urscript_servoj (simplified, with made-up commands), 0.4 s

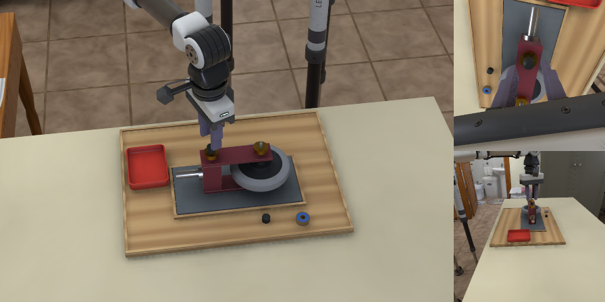R joints 49 108 -87 97 -72 90 97, 754 17 169, 1 0 -100, -74 -67 0, 34. Torso joints 604. Base. Camera 1763 281 1227, -67 -15 -73, -21 98 -1
servoj([0.8495, 1.8885, -1.5218, 1.6970, -1.2543, 1.5743, 1.6958])
rq_move(177)
set_torso([0.604])
set_base([0.000, 0.000, 0.0000])

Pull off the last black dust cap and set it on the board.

servoj([0.8469, 1.8660, -1.5497, 1.7144, -1.2803, 1.5461, 1.7047])
